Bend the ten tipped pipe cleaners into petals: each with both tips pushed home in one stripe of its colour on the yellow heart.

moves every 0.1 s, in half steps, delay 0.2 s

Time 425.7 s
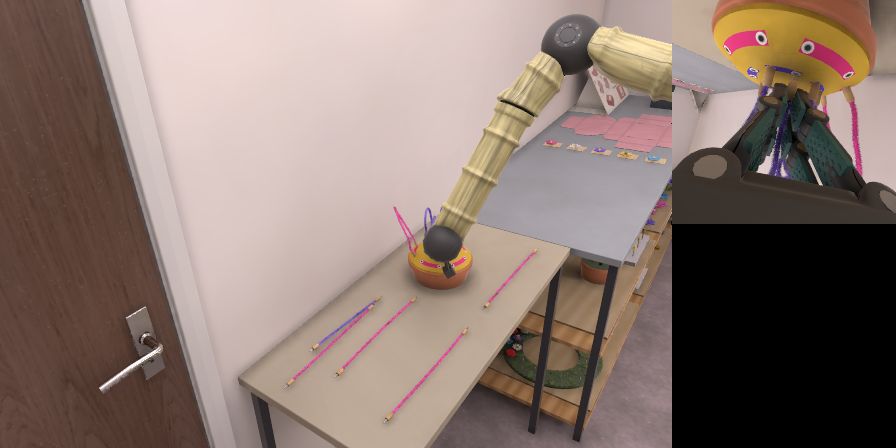C528 R555680548515552584402499517006e614553520

hold
R501512499
R501518499497500500500
R501524499
R501530499
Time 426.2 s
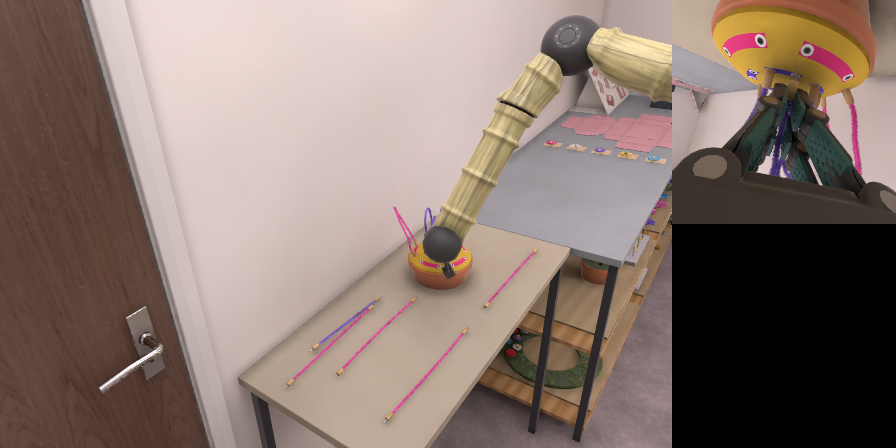C528 R555681548515552584402499518006e614553520

R501534499
R500534500
hold
hold
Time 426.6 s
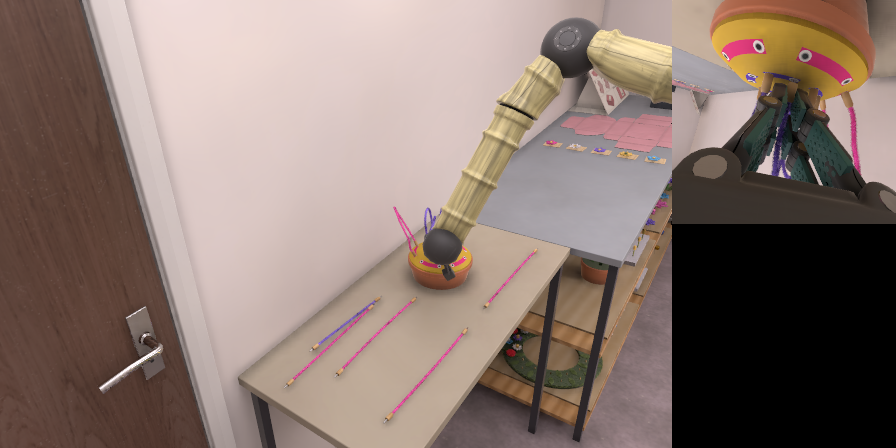C528 R555682548515551584402499518007e613555520

R501514501
R501502501497500500510
R500500500499500499504
R501494499
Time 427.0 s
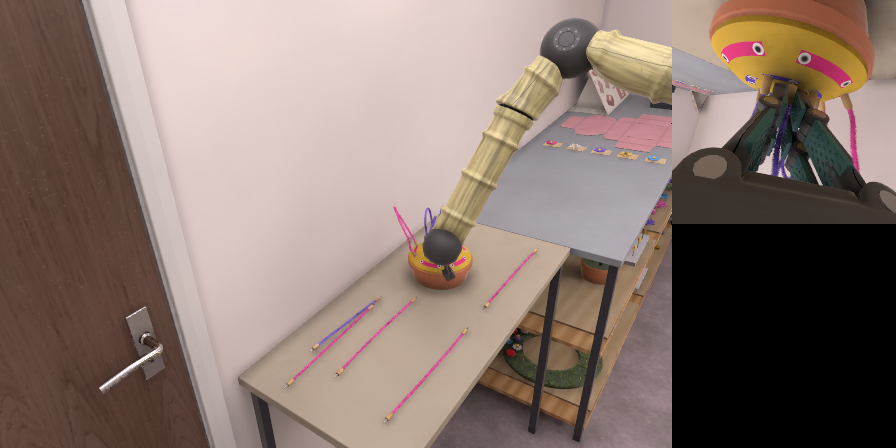C528 R555682548515552584402499518007e613554520

R500472494
R499456493
R500468494
R500490497
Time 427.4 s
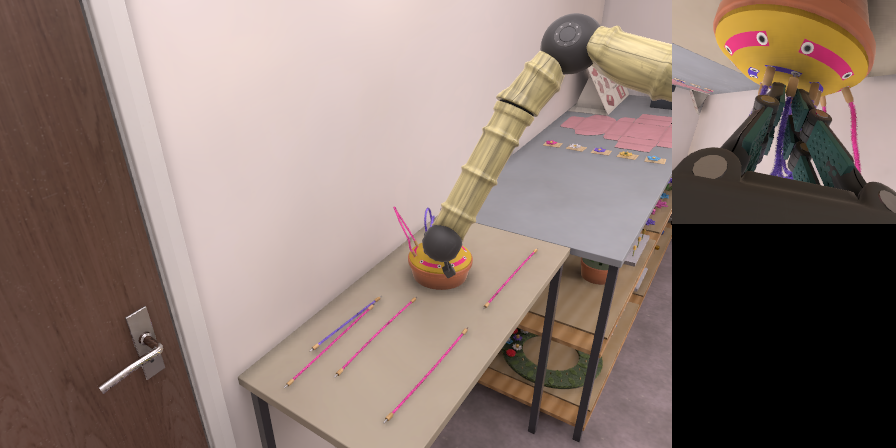C528 R555677547515552584402500517011e614550520

hold
R500500500500500500490
hold
hold
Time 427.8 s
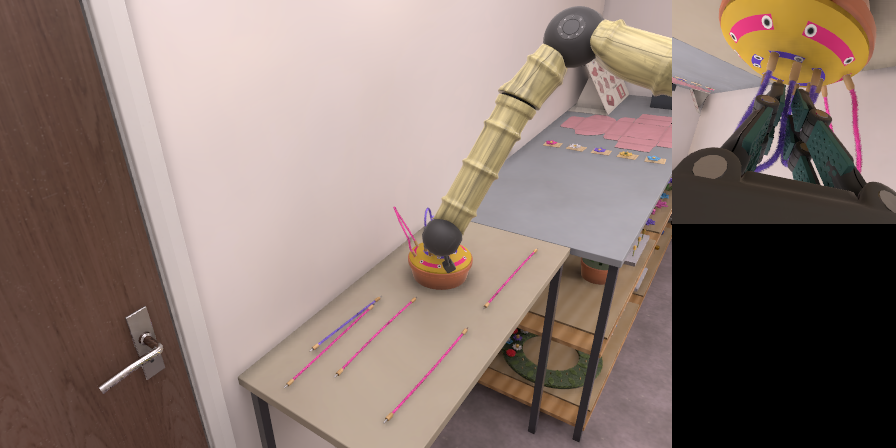C528 R555676547515552584402500518006e615549520

hold
hold
hold
R500512500499500501500
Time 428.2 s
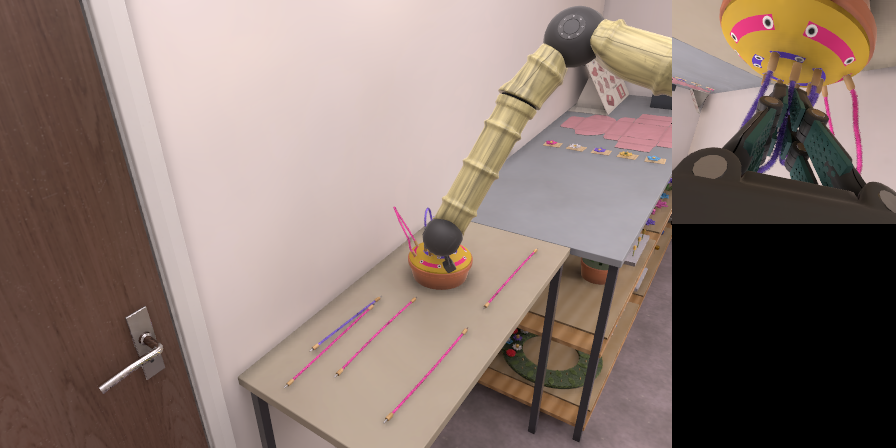C528 R555676547515552584402500518005e615549520

R500526500
R500532500497500500500
R501536499
R503538500
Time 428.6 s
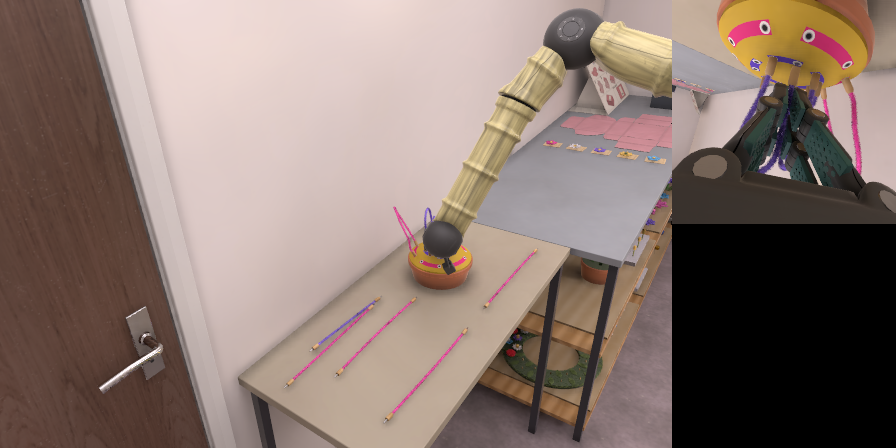C528 R555677547514552584402499518005e614550520

hold
R501532501
hold
R501524499
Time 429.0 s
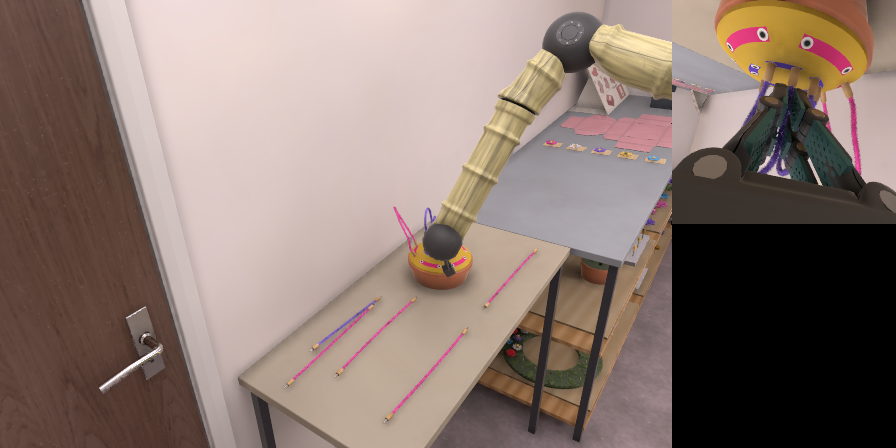C528 R555679547515552584402499518005e614552520

R501514499
R501502499496500499520
R501500499
R500498500
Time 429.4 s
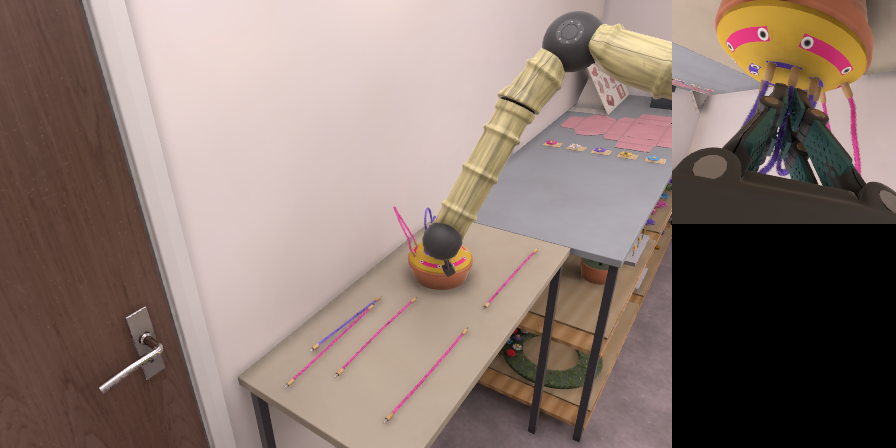C528 R555679547515553583402500518022e614551520

hold
R500500497
R497504480
R492506459
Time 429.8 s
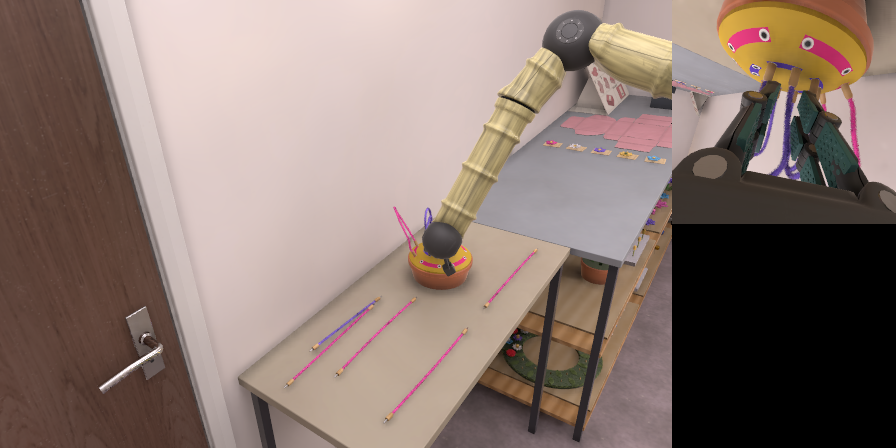C528 R555679547515553583402500518025e614551520

R489498439500500500497
R488490429500500500497
R492488439500500500497
R495492459
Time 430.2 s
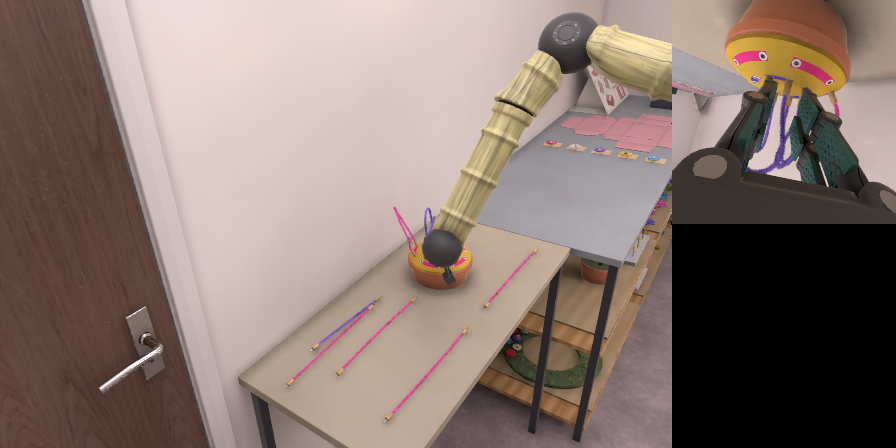C528 R553678533515554583402500518023e610550515

R497496480
hold
hold
hold
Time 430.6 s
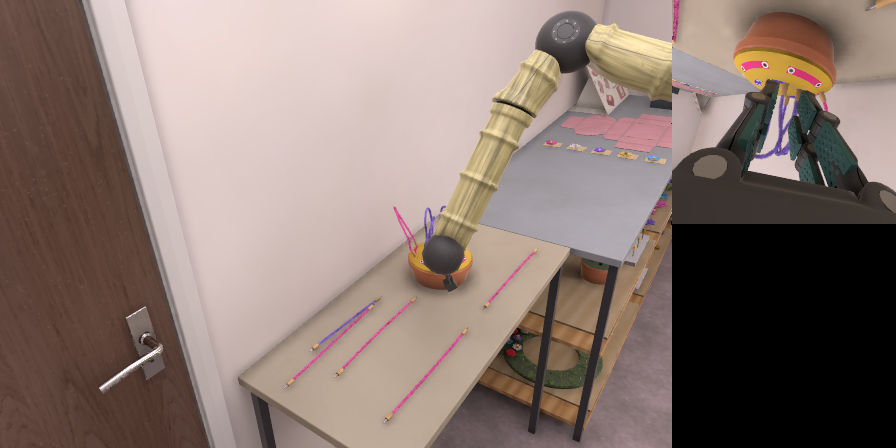C528 R552677529515554583402500518023e608550513

R497480486e506490503
R495458470499500501507e507472496
R497442466499504507500e510458493
R500440469499510513515e516458498
R505452477497516523500
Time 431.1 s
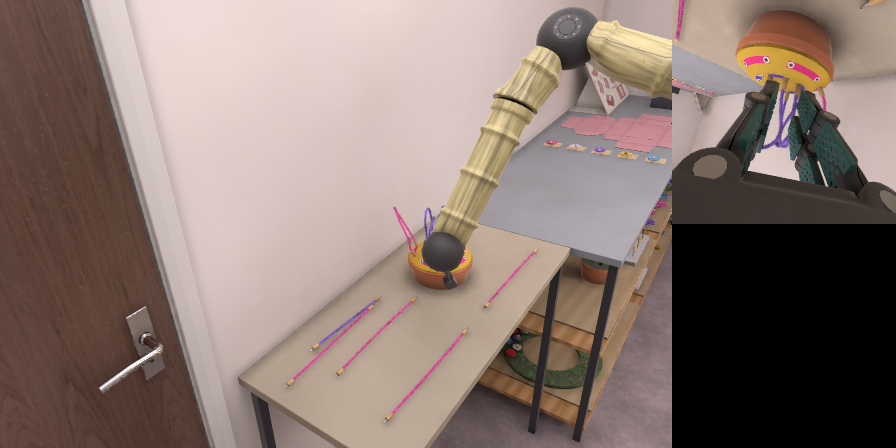C528 R552671525514554583402499518030e610544512

R510466490496524533500
R514480497492532543500
R517490500491538550500
R520496500492542551500
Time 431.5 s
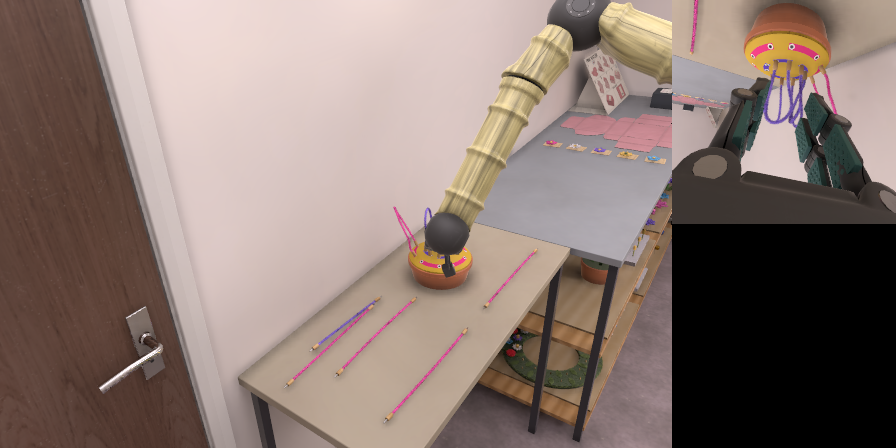C528 R553661521515559579408479533040e616538516

R518498498492544551500
R517496500491546550500
R518494501489546548500
R520496500491548547500
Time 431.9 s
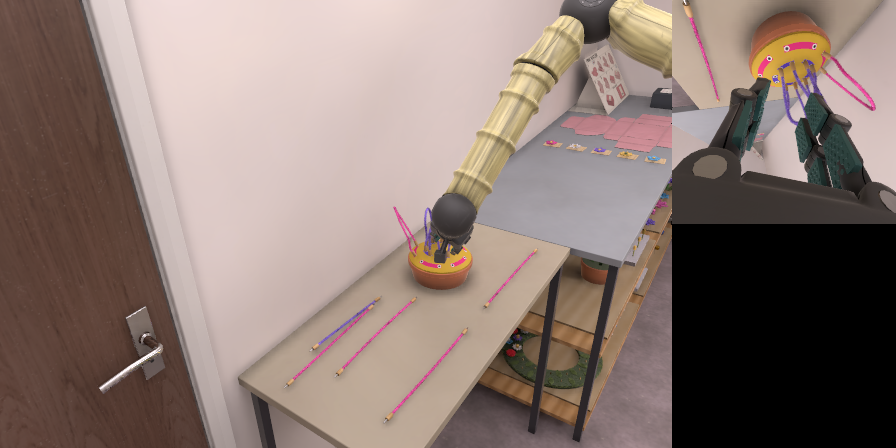C528 R557660521514569571438450561040e626538526

R518496498491550544500
R517496497491550541500
R516496498491548538500
R517496500489550537500
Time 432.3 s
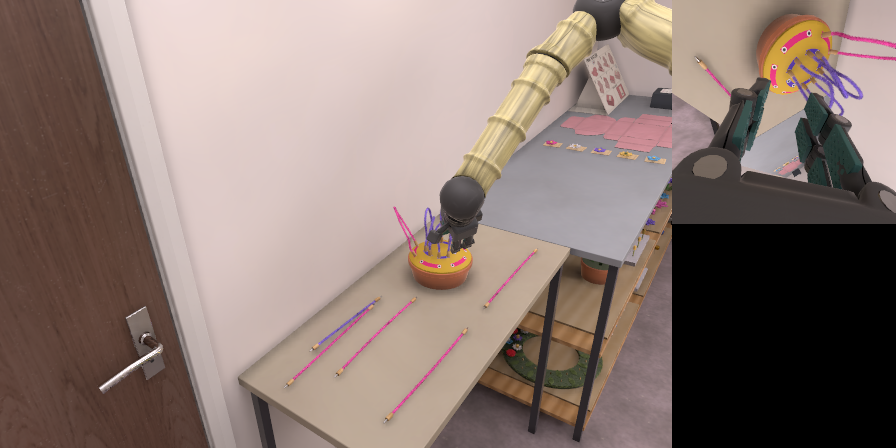C528 R561659521512579561484441579040e636540534

R517496500489554537500e550518538
R516494498488556535500
R518496498489558534500
R518498498489558531500
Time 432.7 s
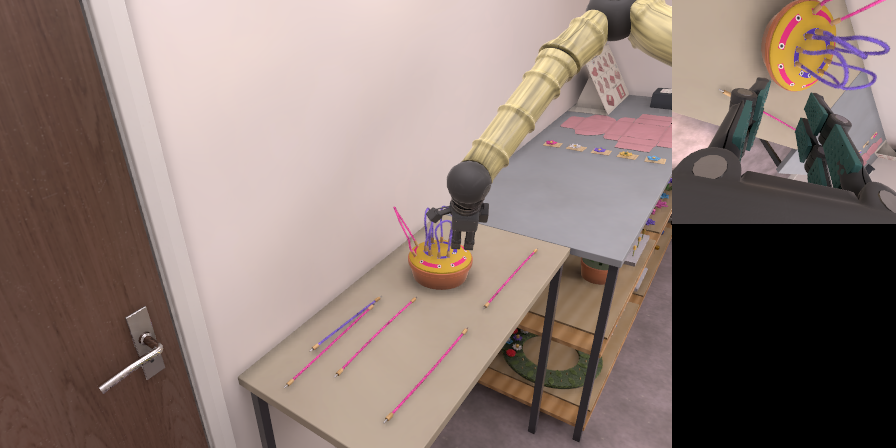C528 R565658520510586550533450580040e647543542

R521504498488558530500
R523510500488558527500
R525518500488556524500
R527526498489558523500
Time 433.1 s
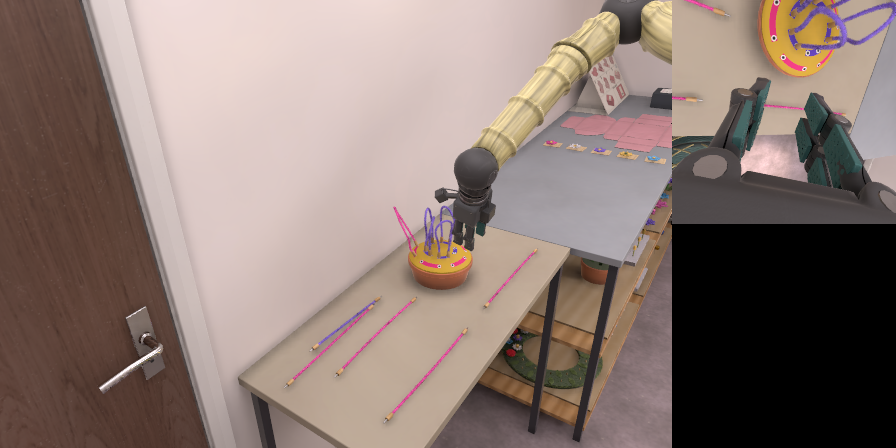C528 R569659520508592538575469558040e657546548

R530530498488562521500e546538528
R530532498486564520500
R531534500486564520500
R531532500486564517500
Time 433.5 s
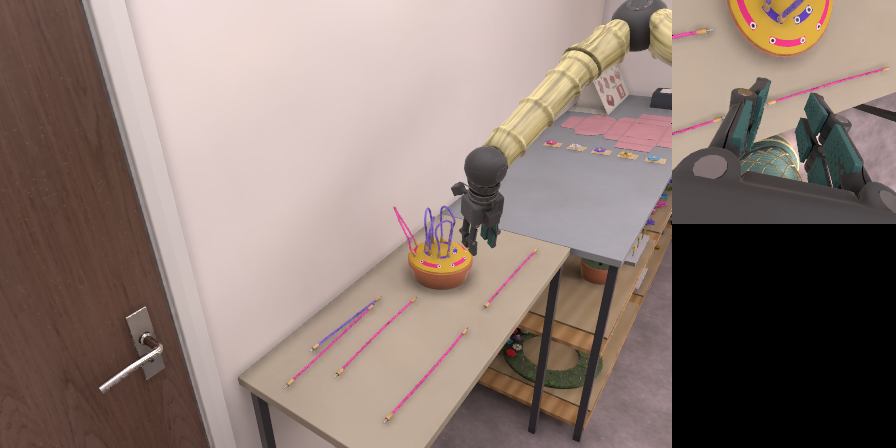C528 R575664520507596525597488519040e667554554

R531532500485564513500
R527538498486564511500
R523546500486562509500
R514556500487552507500e526550514
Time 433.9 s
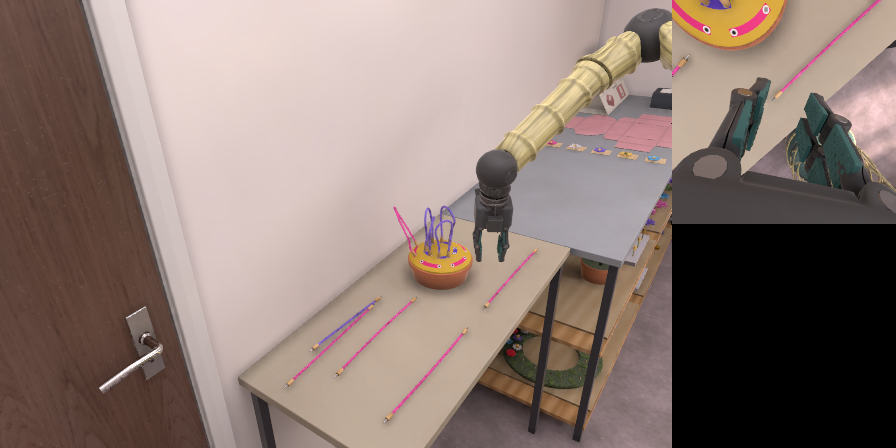C528 R583673520504599511593500464040e677561558

R508564500492538506500
R506572500494524503500
R501570501496514501500
R500552500499508501500
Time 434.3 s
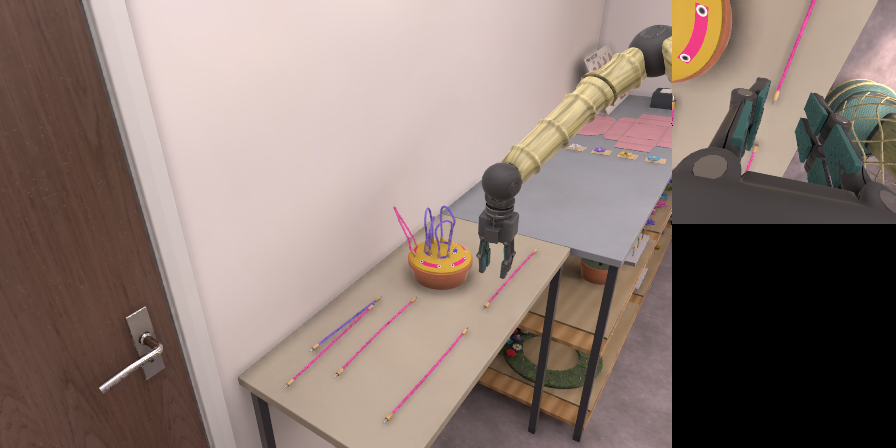C528 R585685520502600503579500439040e680571560

R500532500
R500514500
hold
hold
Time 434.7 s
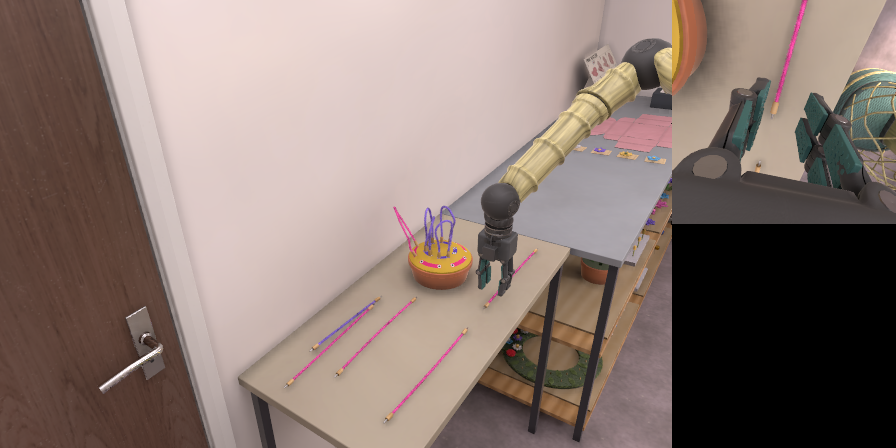C528 R585696520502600502576500434040e678575560

R497514500500498500490
R494530503499498499479
R493538501499498499500
R494538503500498500500
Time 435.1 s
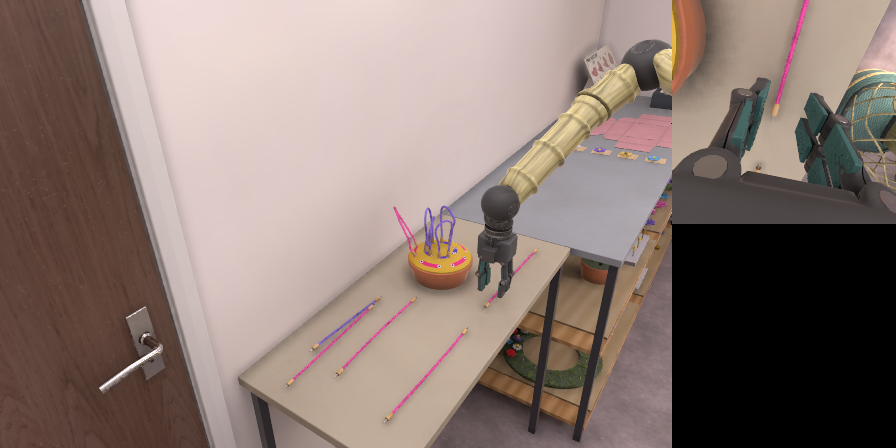C528 R585698520502600502576500435028e676577560

R499534501
R500526500
R499516499
R499510499
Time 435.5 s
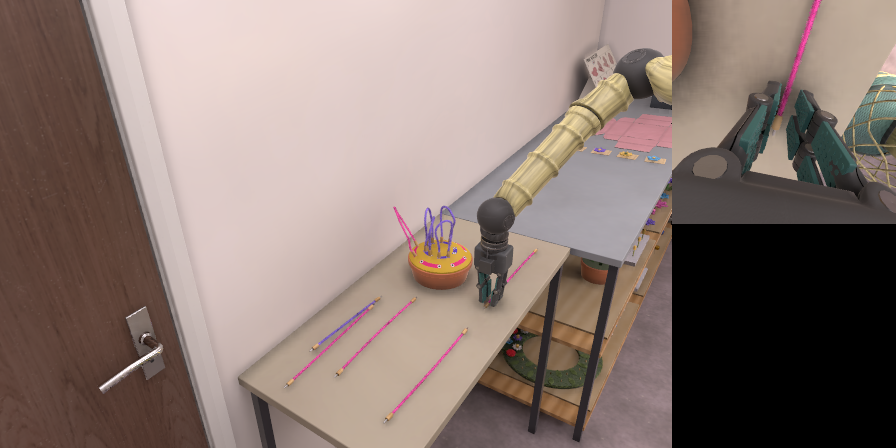C528 R584706521503600501577499436019e673581559

hold
R499510499500500500491
R499510499501500499491
R500510497501500499491
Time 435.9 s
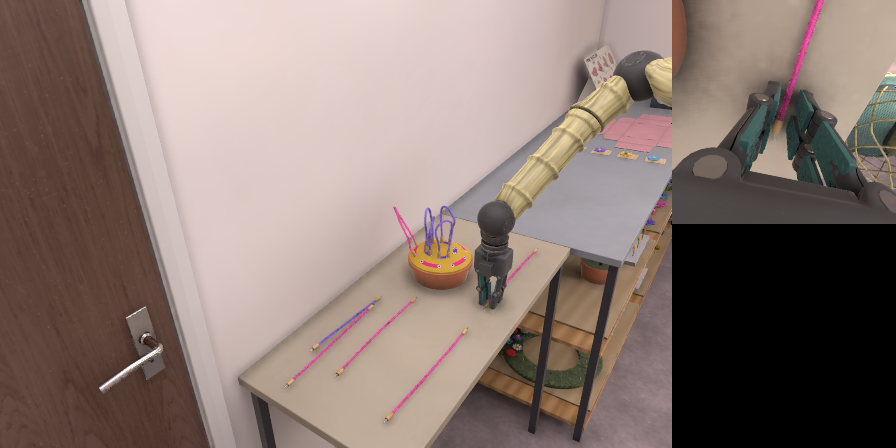C528 R584707521502600501577500436019e674581559

R503508497501498499491
hold
hold
hold
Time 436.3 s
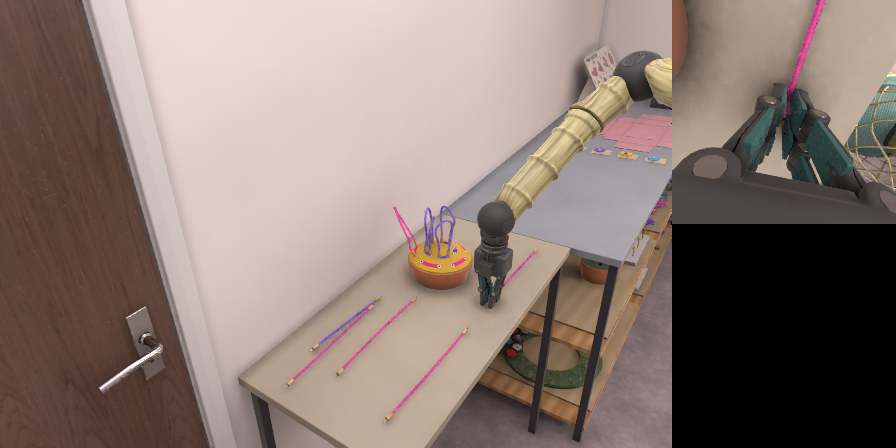C528 R584707521501600502577500436008e674581559

hold
R500490497507500507500
R501472496513500515500
R500464494514500520500
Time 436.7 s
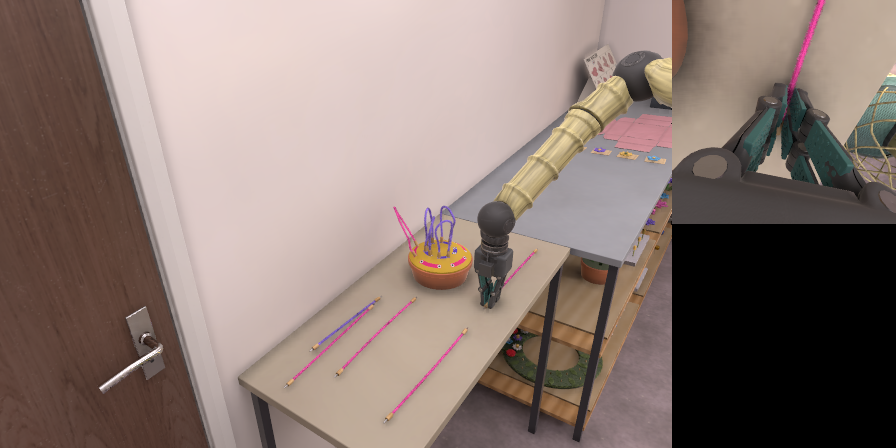C528 R584707521501600502577501436007e674581559

R503468494513500518500
R501474496513500518500e537510508
R499476496512498517500e555550512
R499476496512498517500
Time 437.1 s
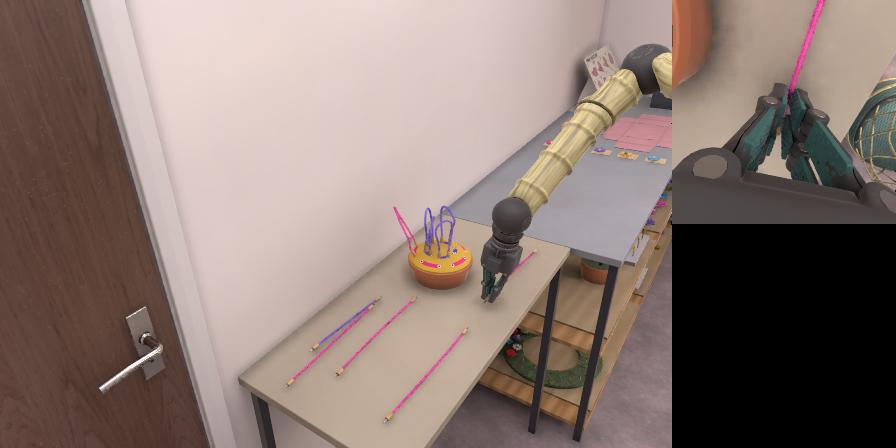C528 R584700520487598513576518437007e681579561

R500476497514500520500
R499474496516500518500e588628502
R504478499516500521500e582622493
R504476501517500522500e569598489
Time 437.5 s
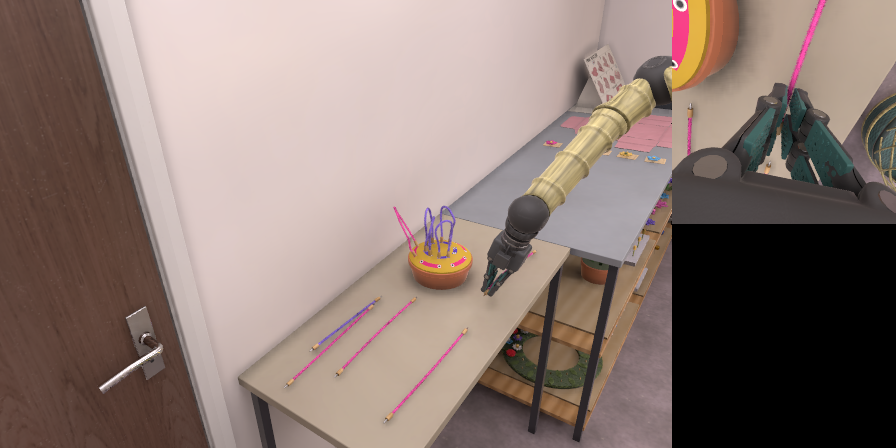C528 R584695519475594522573533441007e695596562

R501478499516500521500e554576488
R499476496517500522500e549574484
R500474494520500525500e551578480
R503470497522500527500e551576477
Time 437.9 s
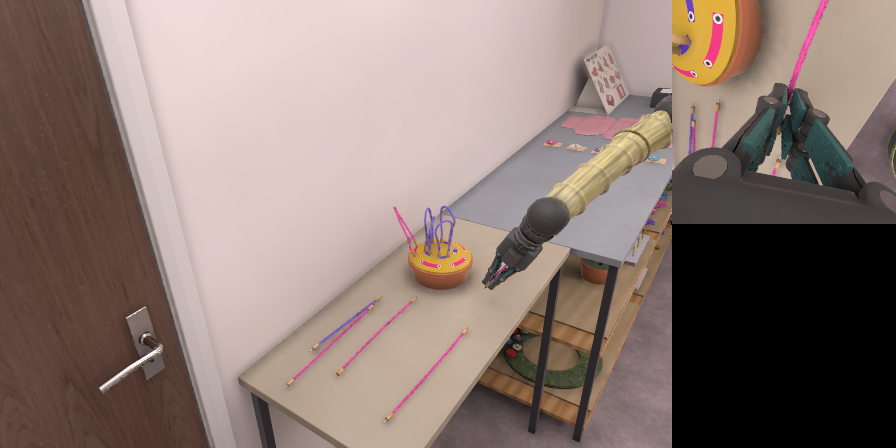C528 R584689518459585534566553447007e708614559

R503470497522500527500e546570475
R500464494527498529500e544564475
R497452494537494536500e541556475
R499436496547488532500e537546477
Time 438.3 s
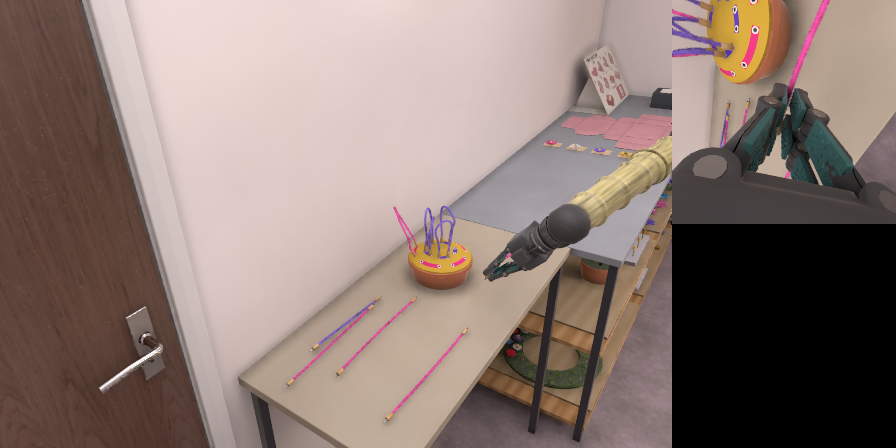C528 R585683518446571545555571456007e718629554

R499426496554484522500e524524487
R497422506555482509500
R496424518551482497500
R500426537549482487500
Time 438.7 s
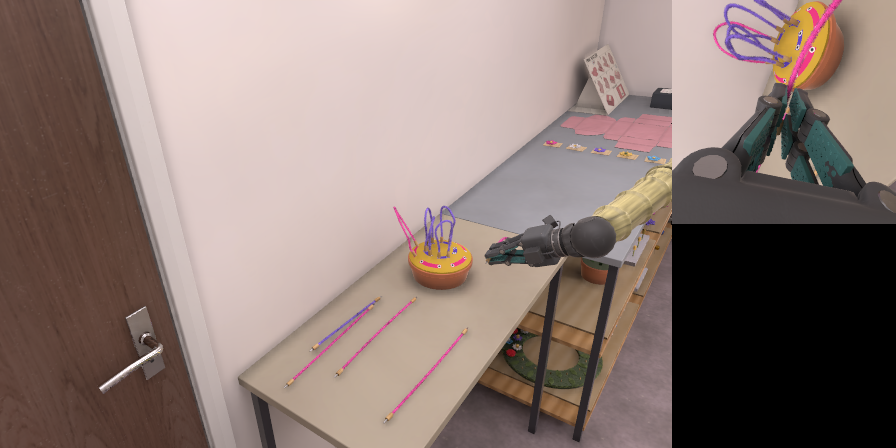C528 R584668517429540558543590491007e723633552

R506430557548484482500
R509442571546484481500
R509458576544486481500
R509480576541490481500
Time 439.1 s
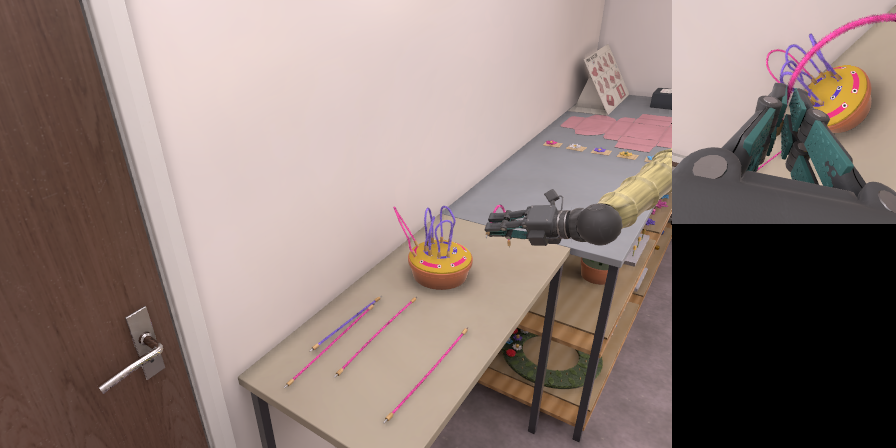C528 R585652527424525560550581529007e731619556

R511504578538490481500
R511528575534492483500
R512552571525494486500e531500491
R508566569514496491500
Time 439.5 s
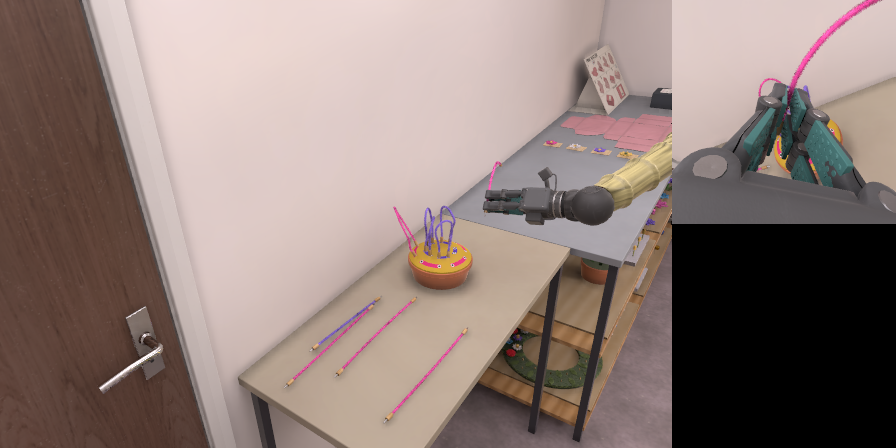C528 R587650545422518560557560556007e740611556

R502572569507496496500
R491570564503498497500
R478564554
R467556543
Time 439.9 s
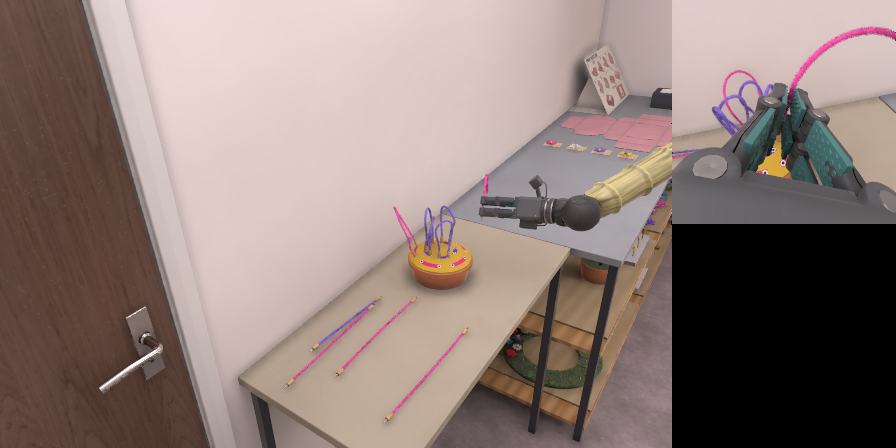C528 R589664561421517559559550564007e742613554

R458546534
R465532524
R476520513
R487508504
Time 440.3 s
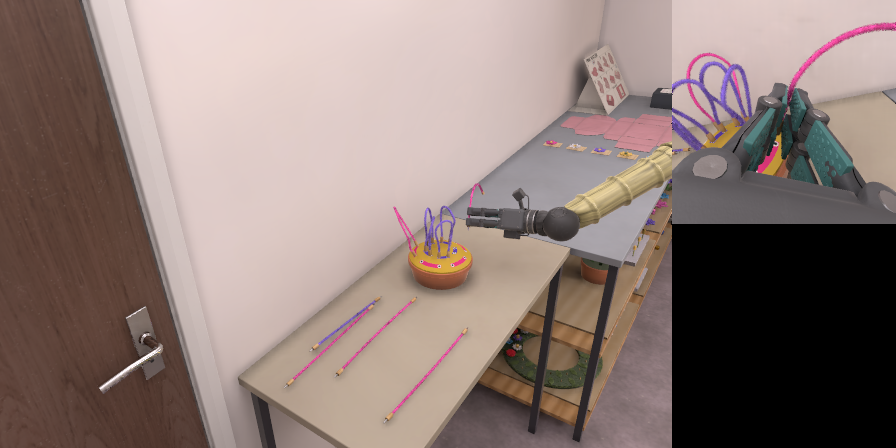C528 R581677571421517559559550564007e734619555

hold
R499498499
hold
hold
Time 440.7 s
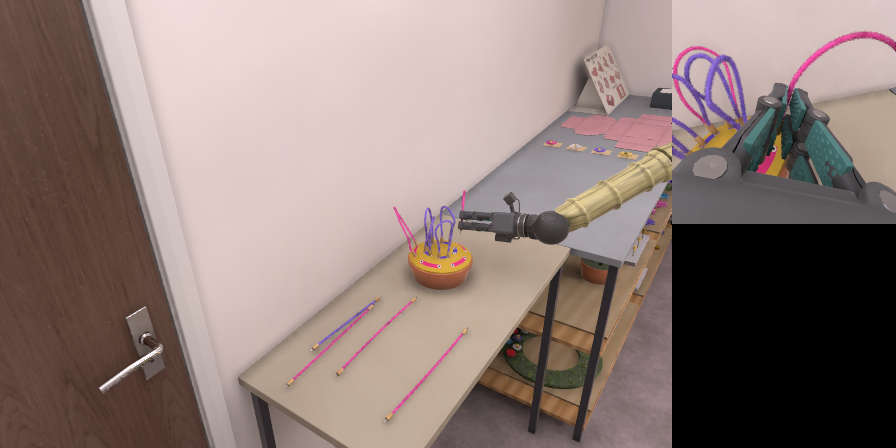C528 R579678572421517559559550563007e732619555

hold
hold
hold
hold
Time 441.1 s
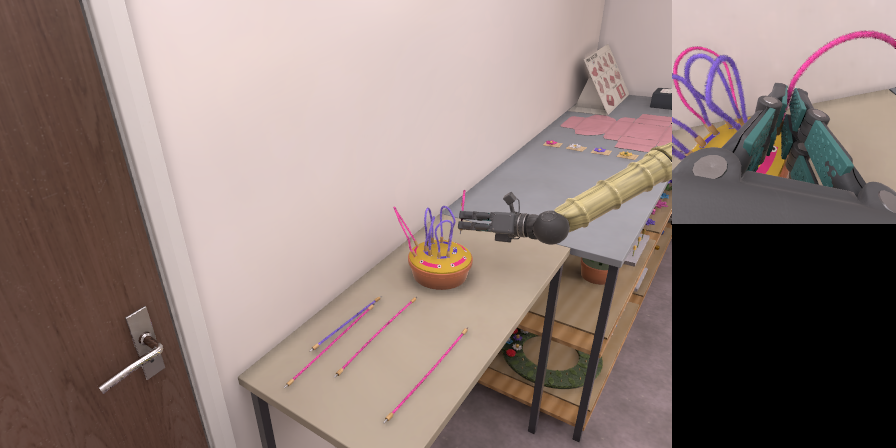C528 R579678572421517559559550563007e732619555

hold
hold
hold
hold
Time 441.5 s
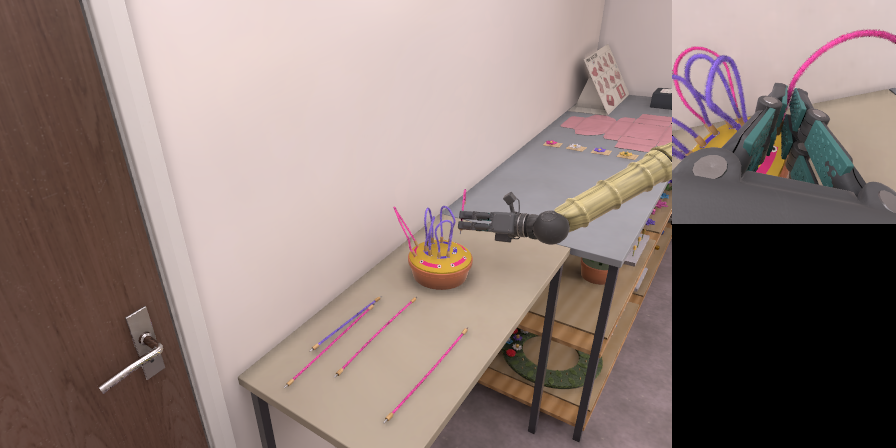C528 R579678572421517559559550563007e732619555

hold
hold
hold
hold
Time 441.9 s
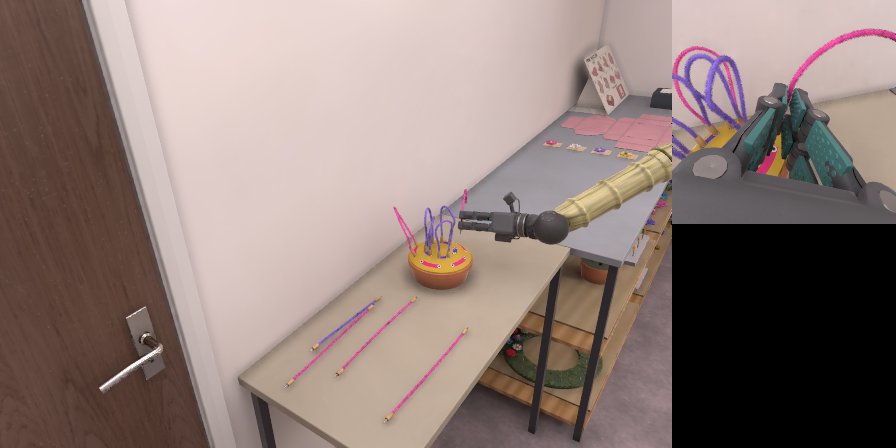C528 R579678572421517560559550563007e732619555

hold
hold
hold
R482508510
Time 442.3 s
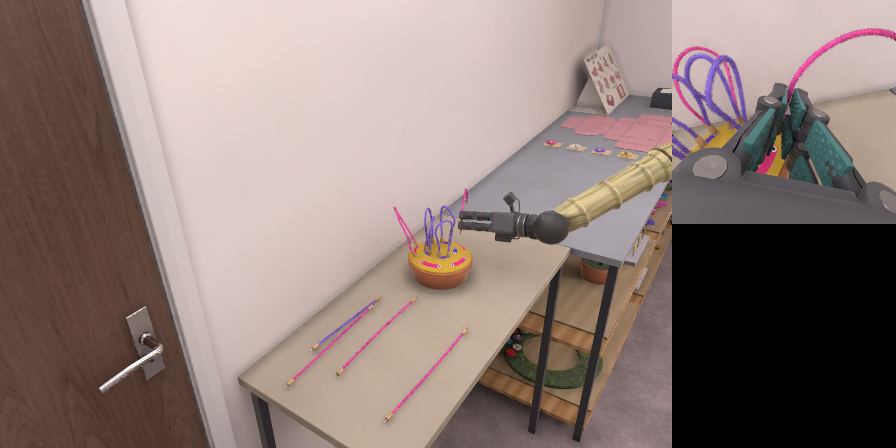C528 R579678572421517560559550563007e732619555

R462516522
R454520522
R458520517503500500500e463526498
R473516510
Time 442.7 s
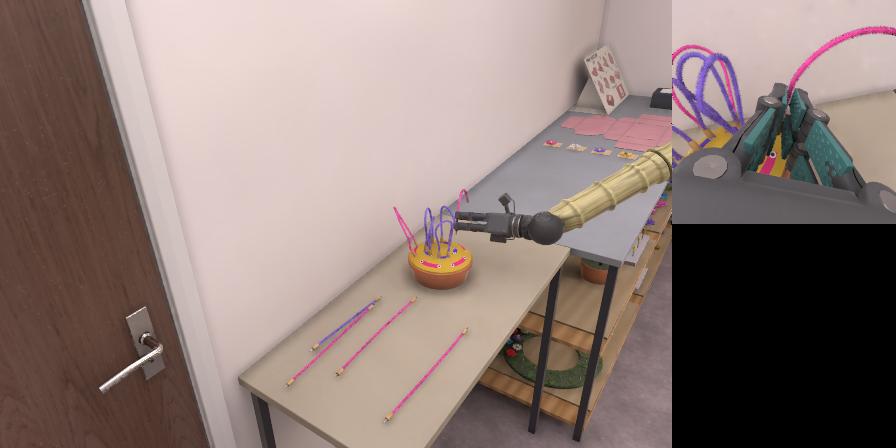C528 R572681575421517559559550564007e726622556

R487512502500502500500
R494508497
R497506494
R500506494
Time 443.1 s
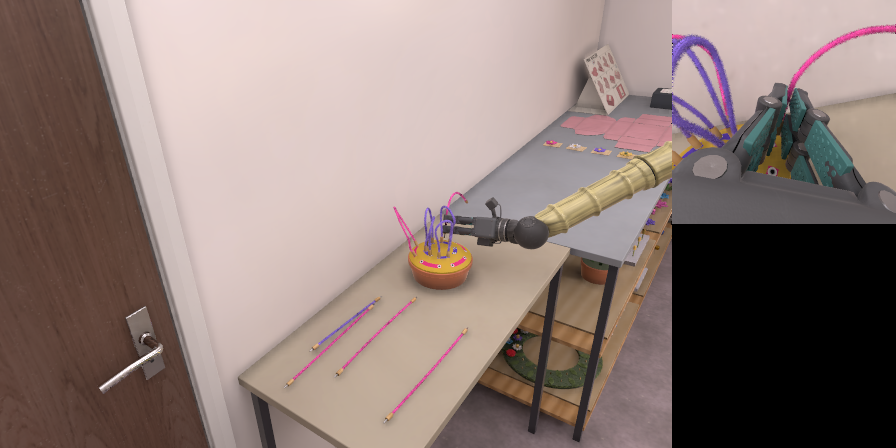C528 R568684577422516560559549564007e722626555

R499508493
R497510494
R496512493499498499500
hold
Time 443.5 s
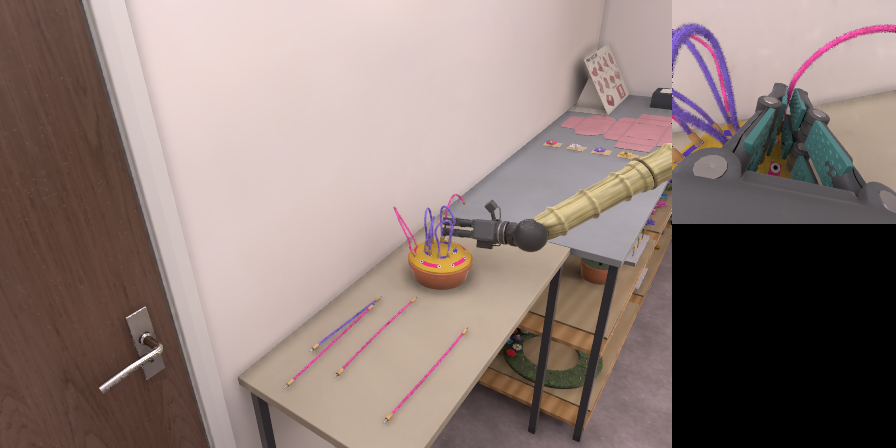C528 R568685576422516560559550564007e721626555

R497510494
hold
hold
R496516490499498496500
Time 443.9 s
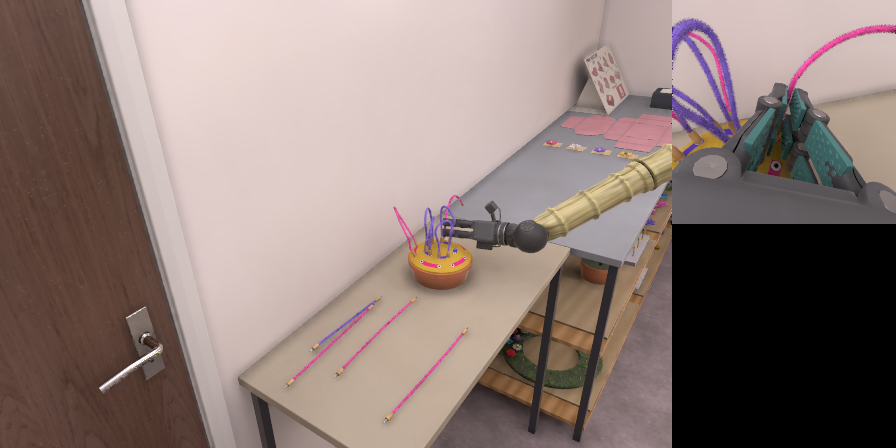C528 R568685576422516560559550564007e721627555

R494524486497496494500
R494526483496496496500
R493530482494496494500
R493530482
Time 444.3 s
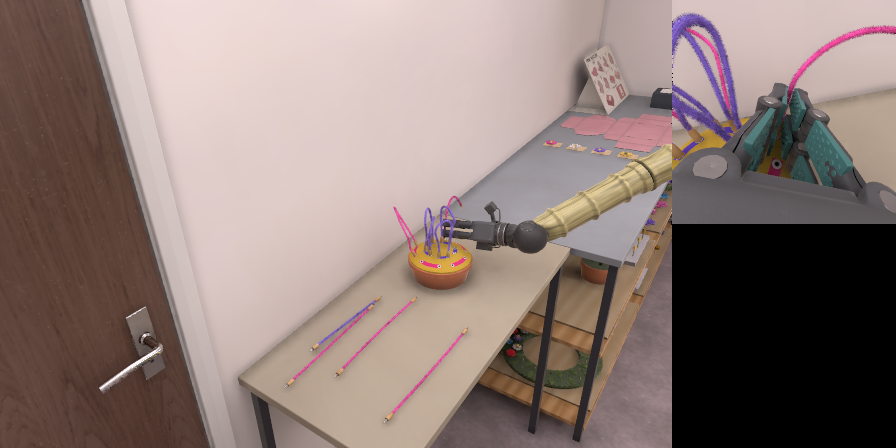C528 R568686575422516560559549564007e721627555

R496524484
hold
hold
R499510493
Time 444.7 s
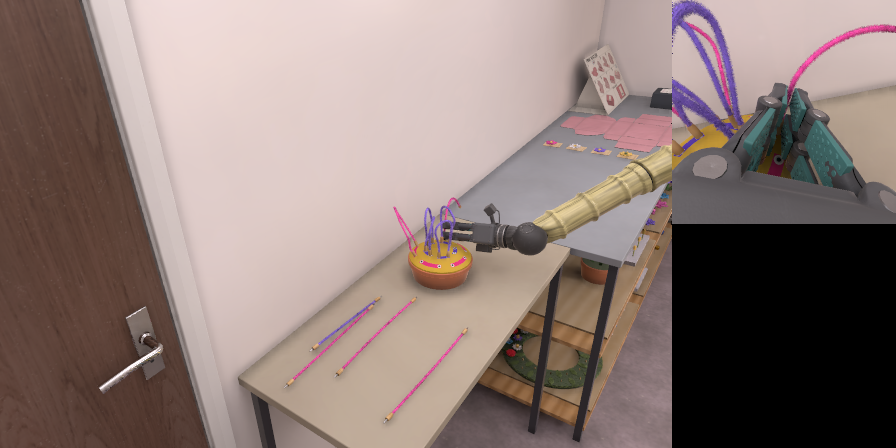C528 R568687575422517560559550563007e720627555

R500502497497496494529
R501500499
R500496500499498499500
hold
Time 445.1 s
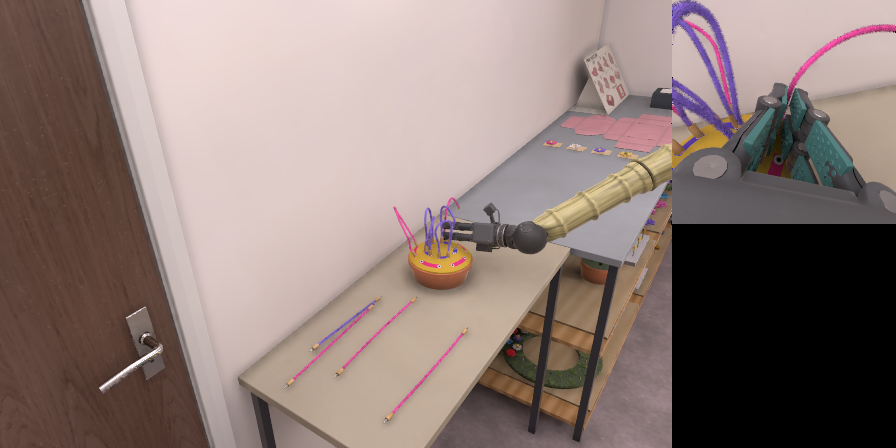C528 R567687575421519559559549564032e721626555

R501496496
R514492486497500500500
R532488476492500500510
R544478473483500503500
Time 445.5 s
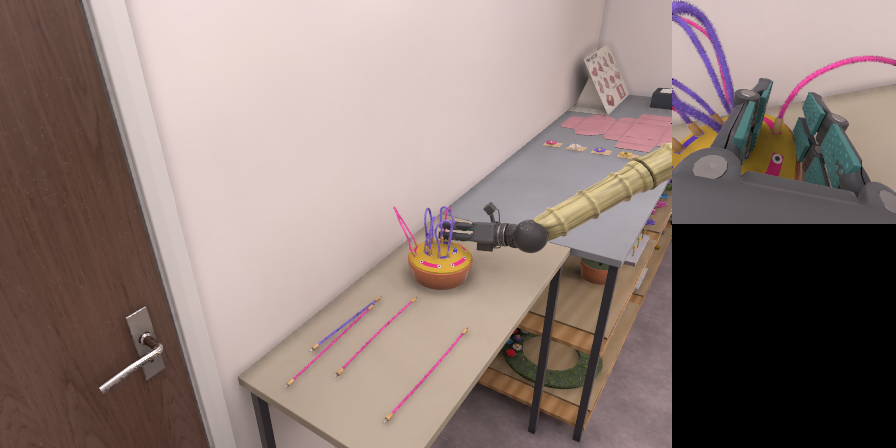C528 R568687575421520558559549564036e723625555

R548468477475502506520
R549452490463502509500
R545436505456504510500
R540426522456504508500
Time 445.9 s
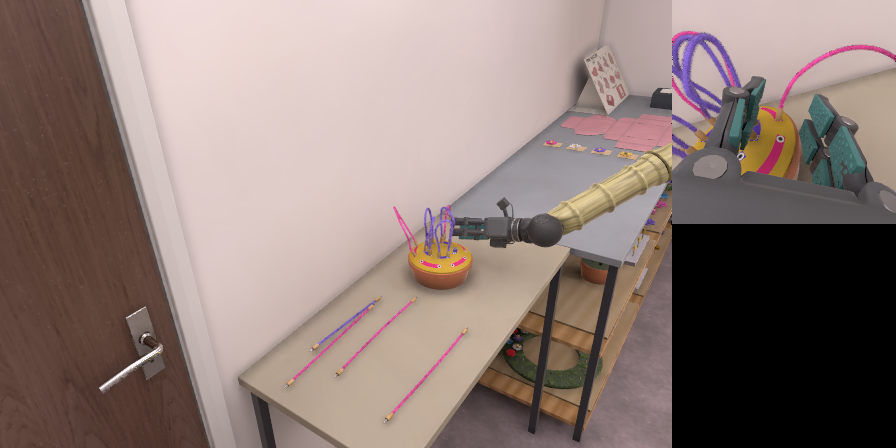C528 R578681569421526556558561554060e734618555

R531420531460504506500
R527414541462506505500
R527410544462508505500
R526412542465508505500
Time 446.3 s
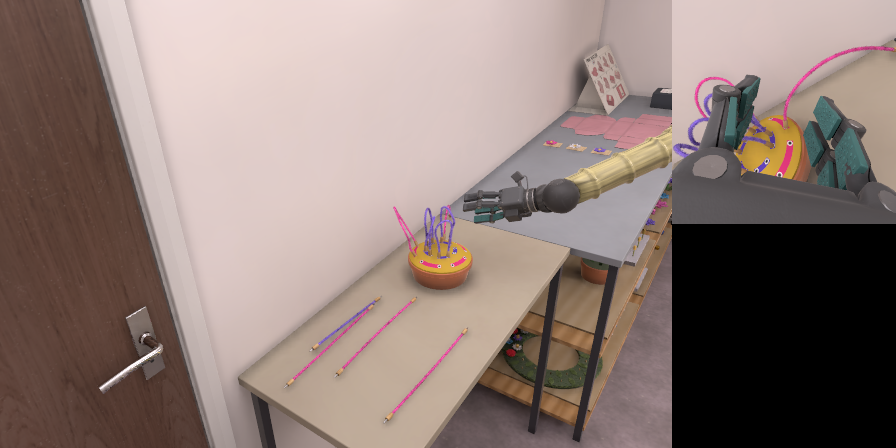C528 R586665575421537549555578529060e747604555

R523416542466508503500
R522426546463510503500
R522438552460512503500e524474493
R519472555458514500500
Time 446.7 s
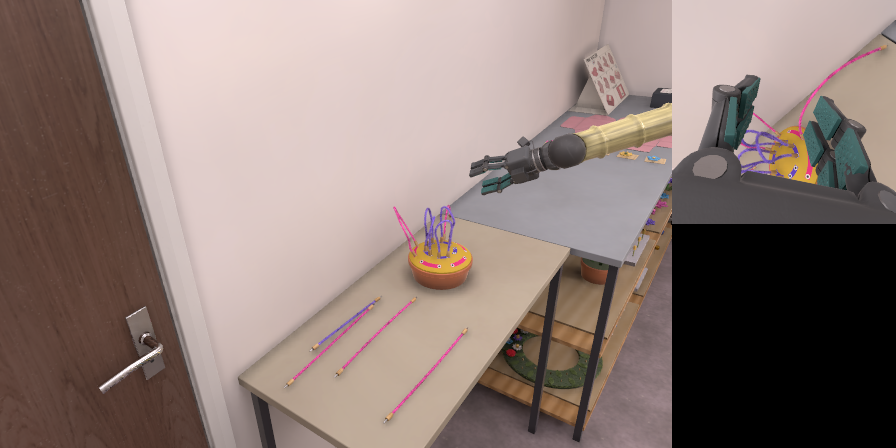C528 R593644586423548541553585499060e755593553

R513508561458514500500
R503542559459516502500
R499566555463516500500
R498582554465516499500
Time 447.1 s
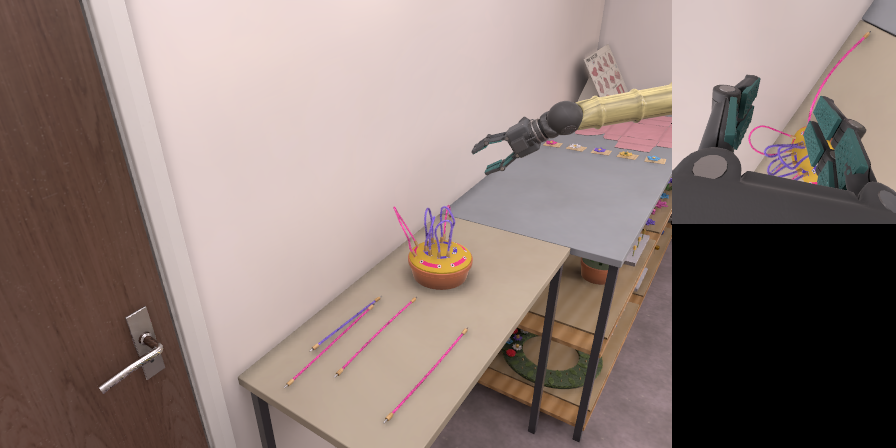C528 R596644599426559532549580466060e754591554

R498588554466516498500
R498586554467516496500
R498584551469516498500e456530510
R496582552472516497500
